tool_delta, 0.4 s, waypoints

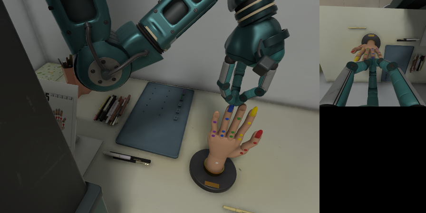R 166 263 322, -2 100 -5, -73 2 68, 0, tips 0 -6 152, 4 2 152, -3 2 152. Base. Camera 553, 2 67 74, 100 -3 0

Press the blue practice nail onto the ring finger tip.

R500500500500500500500t500505498i494496496m507495496 B500500500
